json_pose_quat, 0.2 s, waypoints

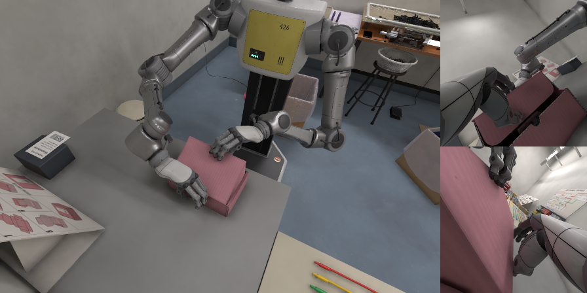R 746 -13 852, 14 36 -92, 9 92 38, 59, tips 12 13 134, 24 88 136, 7 88 135, -11 89 131. L 602 11 923, 64 -39 -67, -57 35 -74, 44, tips 14 -23 133, 25 -85 135, 6 -81 135, -11 -78 132. Base. Camera 1051 182 1484, -63 -24 -74, -42 90 6
{"right": {"position": [0.746, -0.013, 0.852], "rotation": [0.061, 0.056, 0.979, 0.189], "gripper": 0.059, "thumb": [0.012, 0.013, 0.134], "index": [0.024, 0.088, 0.136], "middle": [0.007, 0.088, 0.135], "ring": [-0.011, 0.089, 0.131]}, "left": {"position": [0.602, 0.011, 0.923], "rotation": [0.201, -0.447, 0.796, -0.355], "gripper": 0.044, "thumb": [0.014, -0.023, 0.133], "index": [0.025, -0.085, 0.135], "middle": [0.006, -0.081, 0.135], "ring": [-0.011, -0.078, 0.132]}, "base": [0.000, 0.000, 0.000]}

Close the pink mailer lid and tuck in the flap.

{"right": {"position": [0.745, -0.013, 0.852], "middle": [0.007, 0.089, 0.135]}, "left": {"position": [0.602, 0.012, 0.920], "rotation": [0.202, -0.446, 0.795, -0.357], "gripper": 0.028, "thumb": [0.014, -0.026, 0.133], "index": [0.024, -0.079, 0.135], "middle": [0.006, -0.080, 0.134], "ring": [-0.011, -0.077, 0.132]}}
